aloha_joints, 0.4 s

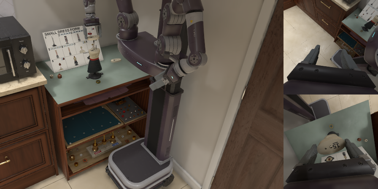R joints 77 20 22 110 7 40 16, 143 -470 1120, 2 23 -97, 99 -14 -1, 89. L joints 70 2 27 118 -141 -68 -152, 251 332 1234, 42 -58 -70, -82 -58 -1, 69. Torso joints 896. Base. Camera 941 1085 1884, -52 -63 -58, -80 59 7
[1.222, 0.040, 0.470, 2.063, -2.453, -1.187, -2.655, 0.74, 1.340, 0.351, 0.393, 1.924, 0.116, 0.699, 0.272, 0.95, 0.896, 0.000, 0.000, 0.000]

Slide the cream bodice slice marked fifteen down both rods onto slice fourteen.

[1.221, 0.040, 0.470, 2.063, -2.452, -1.187, -2.655, 0.74, 1.350, 0.366, 0.411, 1.927, 0.114, 0.661, 0.262, 0.84, 0.896, 0.000, 0.000, 0.000]
